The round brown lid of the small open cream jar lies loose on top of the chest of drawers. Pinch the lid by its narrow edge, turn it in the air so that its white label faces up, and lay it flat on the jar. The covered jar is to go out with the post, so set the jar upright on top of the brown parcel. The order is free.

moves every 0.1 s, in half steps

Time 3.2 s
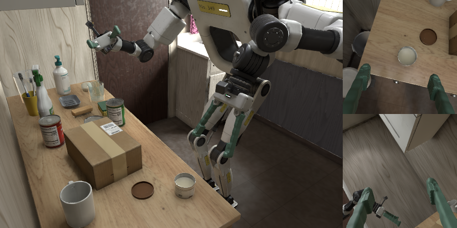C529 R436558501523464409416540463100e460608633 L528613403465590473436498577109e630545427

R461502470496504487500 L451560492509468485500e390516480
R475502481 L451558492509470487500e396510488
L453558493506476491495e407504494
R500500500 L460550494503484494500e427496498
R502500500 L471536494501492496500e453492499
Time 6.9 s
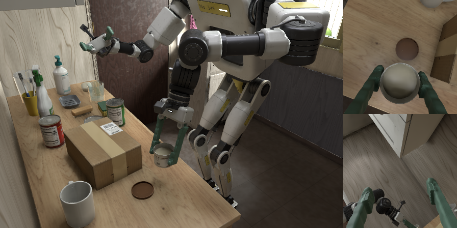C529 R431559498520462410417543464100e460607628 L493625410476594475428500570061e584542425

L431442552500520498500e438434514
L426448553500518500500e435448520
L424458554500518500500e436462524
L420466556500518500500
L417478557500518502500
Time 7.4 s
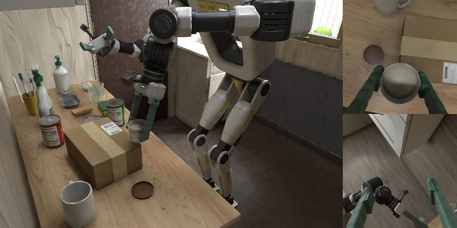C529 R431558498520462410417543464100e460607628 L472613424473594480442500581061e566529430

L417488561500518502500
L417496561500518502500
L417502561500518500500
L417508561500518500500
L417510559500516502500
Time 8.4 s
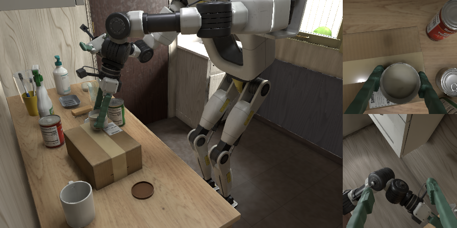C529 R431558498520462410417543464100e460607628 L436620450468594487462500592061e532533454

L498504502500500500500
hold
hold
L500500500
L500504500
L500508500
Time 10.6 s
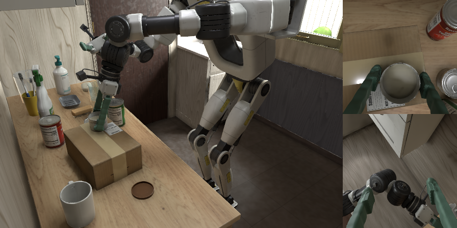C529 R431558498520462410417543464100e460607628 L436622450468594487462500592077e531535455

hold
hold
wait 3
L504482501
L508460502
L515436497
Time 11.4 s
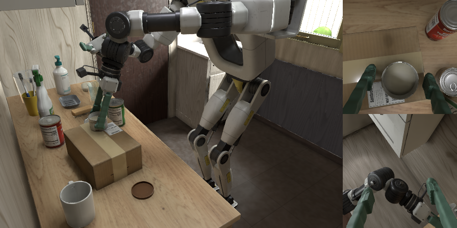C529 R431558498520462410417543464100e460607628 L436617450468594487462500592090e532532454

L525428489500498500500
L544442462500494500500
L562468435500490498500
L571492418502488498500
L570504414502486500500
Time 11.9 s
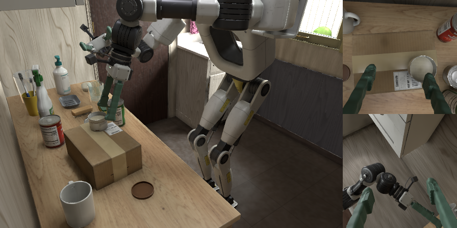C529 R431558498520462410417543464100e460607628 L449605438469594485456500590090e544526443

L570512414500484500500
L569512416500484500500
L569512416500484498500
L569516416500484498500
L565530419500484500500e554510472
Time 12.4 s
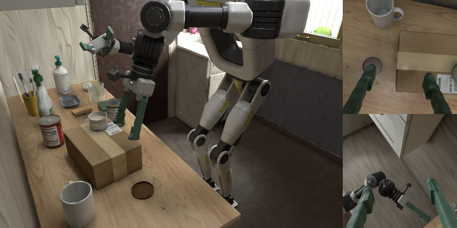C529 R431558498520462410417543464100e460607628 L467608417471594481444500583090e562529432

L561548426500484500500
L548570440498484500500
L535588456498486500500
L521592474500488500500
L511584486500490500500
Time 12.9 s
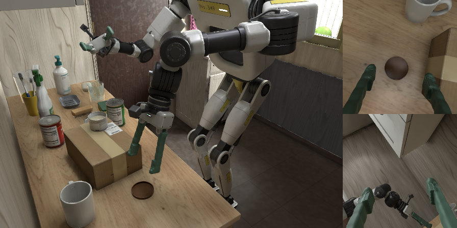C529 R431558498520463410417543464100e460607628 L481628400475594477432500573090e570538428

L503566496500494500500
L500546500
L500522500
hold
L500500500
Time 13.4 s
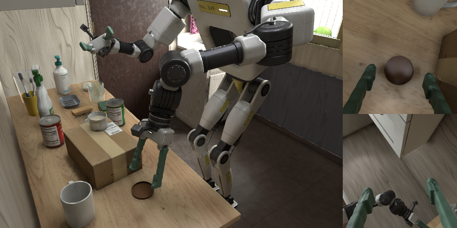C529 R431558498520462410417543464100e460607628 L481639400476594476430500572090e569544429

hold
L500502500500500500496
L496514497
L493528493500500500494
L492538490
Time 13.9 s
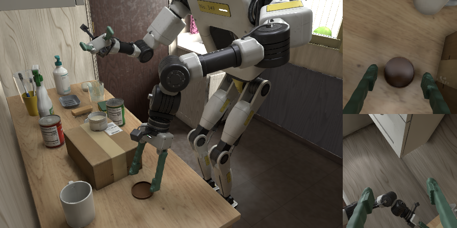C529 R431558498520462410417543464100e460607628 L481642399476594476430500571084e568546430

L490540488
L492536490
L493526495
L496512497
hold
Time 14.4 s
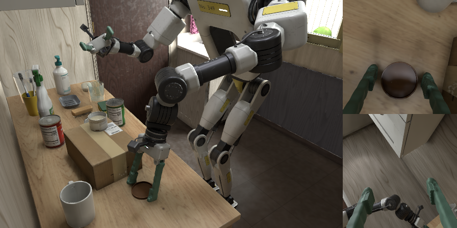C529 R431558498520462410417543464100e460607628 L479650397476594476430500571084e564550432

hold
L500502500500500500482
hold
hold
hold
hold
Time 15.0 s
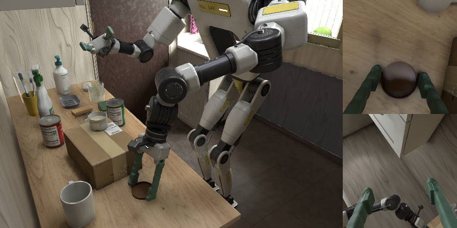C529 R431558498520462410417543464100e460607628 L479649397476594476430500571070e564550432

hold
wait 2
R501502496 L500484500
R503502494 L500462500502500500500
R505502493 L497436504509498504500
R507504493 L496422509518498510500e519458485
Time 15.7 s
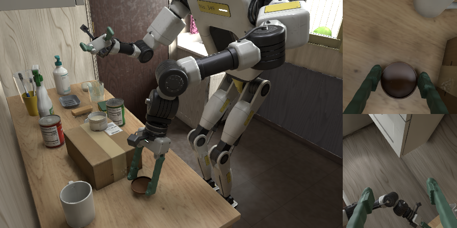C529 R432559497520462410417543464100e460607627 L478642397474594479430497571071e566546431

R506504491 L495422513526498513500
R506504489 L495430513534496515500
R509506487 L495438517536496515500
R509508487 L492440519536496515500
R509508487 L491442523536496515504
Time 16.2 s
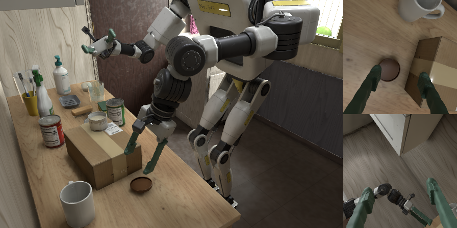C529 R434560494520462410417543464100e461607625 L477623402462592504430468563066e572539428

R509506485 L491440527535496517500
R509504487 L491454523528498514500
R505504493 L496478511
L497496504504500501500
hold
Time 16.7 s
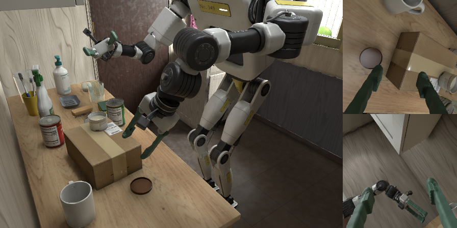C529 R436561492520462410417543464100e462608624 L475614406453586521432450554066e574538427

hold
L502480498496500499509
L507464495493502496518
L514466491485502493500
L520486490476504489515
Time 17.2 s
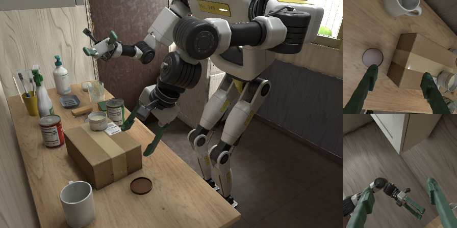C529 R436561492520462410417543464100e462607624 L477608405456588516432455557084e575535427

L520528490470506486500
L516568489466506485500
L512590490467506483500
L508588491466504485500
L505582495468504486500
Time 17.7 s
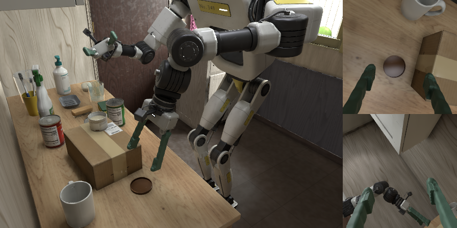C529 R436561492520462410417543464100e462608624 L481625402469595490431484570092e574538427

L507572495472504488500
L505556497481504492500
L505544497491502496500
L502524498
hold
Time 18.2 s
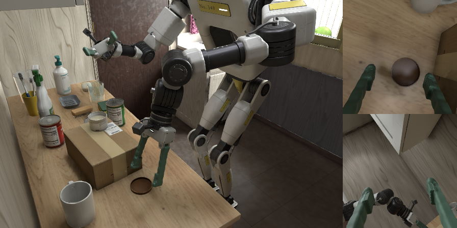C529 R436561492520462410417543464100e462608624 L482639401475594477432500573092e571544429

hold
hold
L491512504500500500496
L482526507500500500492
L478540506
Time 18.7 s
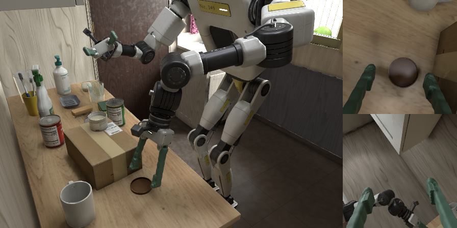C529 R436561492520462410417543464100e462608624 L480641402475594477432500573092e569546430

L482542500
L486538499
L491526496
L496514497
L500504498
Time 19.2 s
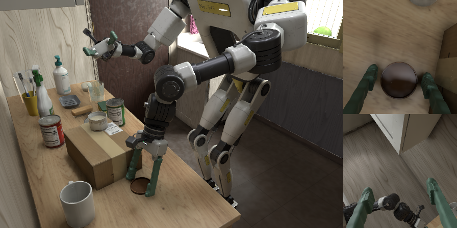C529 R436561492520462410417543464100e462608624 L477650402475594477432500573084e564550432

L500502498500500500482
hold
hold
hold
hold
hold
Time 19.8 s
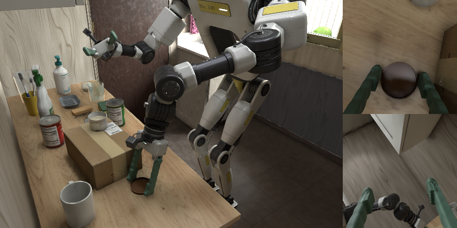C529 R436561492520462410417543464100e462608624 L477649402475594477432500573071e564550432

R501500496500500500492 L502484498
R503502494 L505462495502500502500e514472489
R505502495 L507436493509498506500
R505502495 L509426498519498508500
R505502493 L505426505528498512500
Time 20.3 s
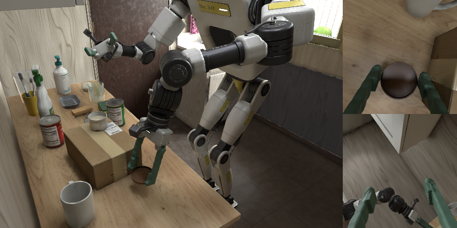C529 R437562490520462410417543464092e462608623 L478635401470594485431490572071e569544429

R504504491 L500434510534496515500
R504506491 L497440514536496515500
R506504491 L496442520536496515500
R506504491 L495444527536498515500
R508504489 L492446531535498517500
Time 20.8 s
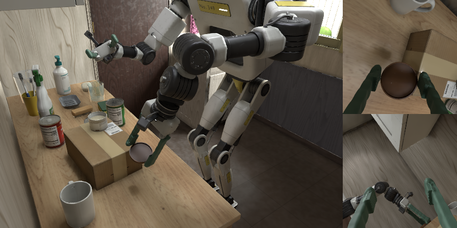C529 R438563488520462410417543464092e463608622 L477619406456589514433458561071e576540426

R509504487 L487448534535496517500
R509506487500500502500 L486452538536496515500
R507506487 L486454542534496515500
R509508487 L483456544533496517500
R511506486 L483460548535498517500
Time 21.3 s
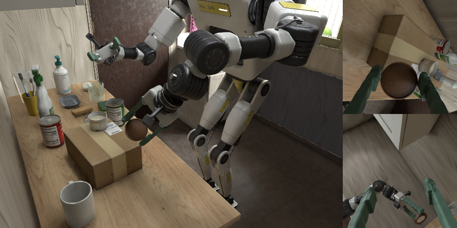C529 R440565484521462410417542463092e464608619 L473606417443573538440431540071e581542425

R511506484 L483462548535498517500
R509506483 L480464549535496517500
R509508483 L480466551535496517500
R509508485498500502500 L480468551535496517500
R509506487 L480468551535496517500
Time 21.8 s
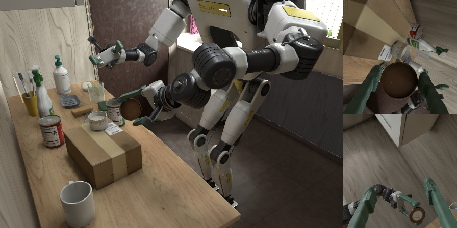C529 R443567480521462410417541463092e465608616 L468597431432547556451414513071e586552426

R509504487 L480470551535496517500
R509504487 L480470551535498517500
R508506489 L480468551535498517500
R506506491 L478468551535496517500
R506504491 L478470549535496517500
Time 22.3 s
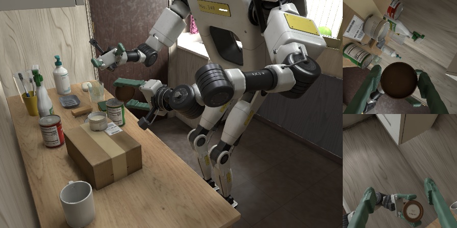C529 R445568477521461410417541463092e466608614 L462588445425517564465408482071e590567429

R506502491 L480470549535496517500
R506504491 L480468549535496517500
R504504493 L478468551535496517500
R503502494500498500500 L475468554532496514500
R503502494 L475468556526496513500
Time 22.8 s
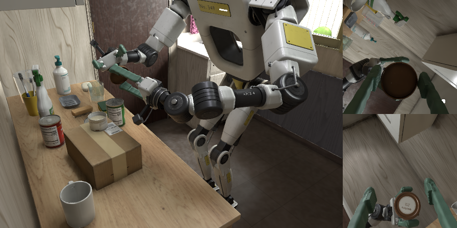C529 R447569475522461410417541462092e466608612 L456579459422486562479414454071e590586438

R503502496 L476472548517496509500
R503502496 L481482535507498504500
L490490518
hold
R500502500
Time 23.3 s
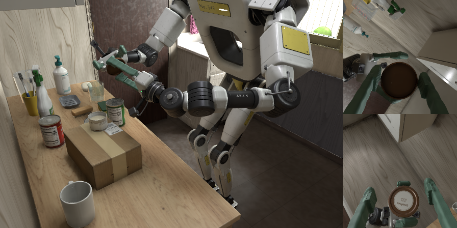C529 R447569474522461410417541462092e467608612 L452576465422480560482416449071e588592443

hold
R500502498500500500497
R506506489
R515510476500500500496 L500500500
R521516467
